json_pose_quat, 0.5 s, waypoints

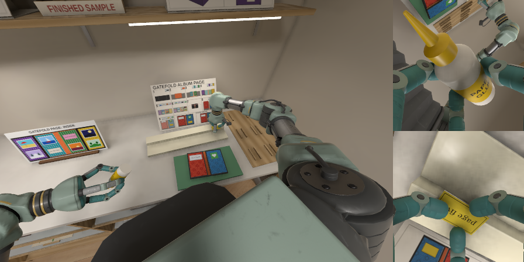R 545 -433 46, 3 -13 -99, 24 96 -12, 28, tips 0 -20 131, 19 10 132, -21 11 132. L 359 106 257, 4 -94 -34, 99 0 12, 35, tips 0 34 146, 18 -11 144, -17 -13 144. Base. Head -29 49. Camera 95 -38 686, 58 -31 -75, -48 -88 0
{"right": {"position": [0.545, -0.433, 0.046], "rotation": [0.024, 0.119, 0.991, -0.062], "gripper": 0.028, "thumb": [0.000, -0.020, 0.131], "index": [0.019, 0.010, 0.132], "middle": [-0.021, 0.011, 0.132]}, "left": {"position": [0.359, 0.106, 0.257], "rotation": [0.438, 0.602, 0.556, -0.370], "gripper": 0.035, "thumb": [0.000, 0.034, 0.146], "index": [0.018, -0.011, 0.144], "middle": [-0.017, -0.013, 0.144]}, "base": [0.000, 0.000, 0.000], "head": [-0.498, 0.850]}

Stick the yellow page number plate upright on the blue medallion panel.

{"right": {"position": [0.545, -0.433, 0.060], "rotation": [0.024, 0.119, 0.991, -0.061], "gripper": 0.023, "index": [0.016, 0.009, 0.130], "middle": [-0.017, 0.010, 0.130]}, "left": {"rotation": [0.438, 0.601, 0.556, -0.372], "gripper": 0.020, "thumb": [0.000, 0.004, 0.133], "index": [0.014, 0.005, 0.139], "middle": [-0.011, 0.008, 0.136]}, "head": [-0.494, 0.849]}
